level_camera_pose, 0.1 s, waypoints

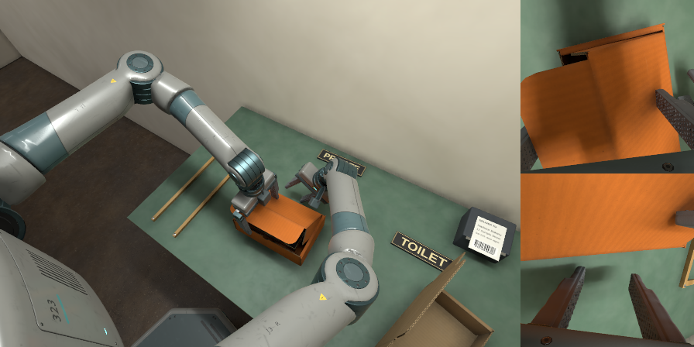R 42 893 547, -42 85 32, -67 -53 51, 60. L -71 822 437, 5 100 7, 61 -9 79, 128. Base. Camera 946, -7 81 58, 100 9 0
R511723387458585532433447551060 L482706359505600507561491579128 B500500500

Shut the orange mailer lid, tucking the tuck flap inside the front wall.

L482703359495600494562508578128
